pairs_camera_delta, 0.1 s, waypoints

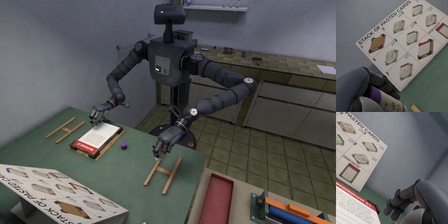R -420 66 922, -40 91 -5, -38 -22 -90, 13, tips 15 33 124, 24 61 125, 6 61 125, -10 40 66, -21 39 59. L -34 178 692, -32 90 31, 64 -4 77, 23, tips 15 -28 124, 24 -65 125, 6 -67 125, -10 -43 56, -22 -41 51. Base. Camera 1506, 1 -79 -61

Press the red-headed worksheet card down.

R: position x=+59 y=+20 z=-20 rotation rx=+0.1 ry=+0.0 rz=+0.0 grip=+1 thumb thumb_x=+0 thumb_y=+0 thumb_z=+0 index index_x=+1 index_y=+0 index_z=+0 middle middle_x=+0 middle_y=+0 middle_z=+0 ring ring_x=+0 ring_y=+0 ring_z=+0 little little_x=+0 little_y=+0 little_z=+0 | L: position x=+1 y=+0 z=+0 rotation rx=+0.3 ry=+0.0 rz=-0.2 grip=-15 thumb thumb_x=+1 thumb_y=-11 thumb_z=-3 index index_x=-1 index_y=+4 index_z=-1 middle middle_x=+0 middle_y=+5 middle_z=-2 ring ring_x=-1 ring_y=+0 ring_z=+0 little little_x=+1 little_y=+1 little_z=+1 | base forward=+0 left=+0 turn_left=+0.0
